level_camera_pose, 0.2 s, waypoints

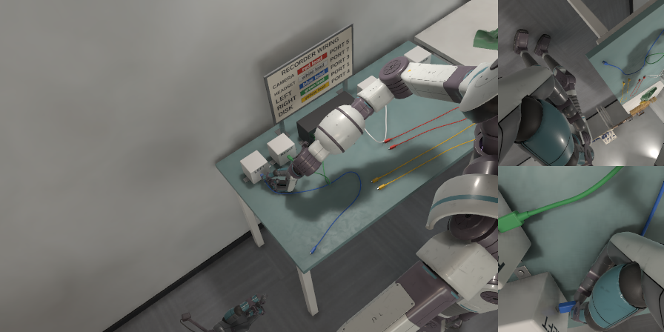R -219 1521 1076, -93 24 29, 19 96 -21, 0, tips 21 46 154, 24 69 156, 9 54 92. L -228 1345 506, 78 -41 47, -33 -91 -25, 11, tips 21 -36 153, 23 -80 155, 9 -54 93. Base. Camera 1560, -15 79 60, 98 19 0
R445880519407524529519596479000t500500500i500500500m500500500 L443836376578459547467409475011t500500500i500500500m500500500 B500500500

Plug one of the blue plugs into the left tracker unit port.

R445880519407524529518596479000t503523492i504476491m500500496 L443836377578459547467409475011t500499500
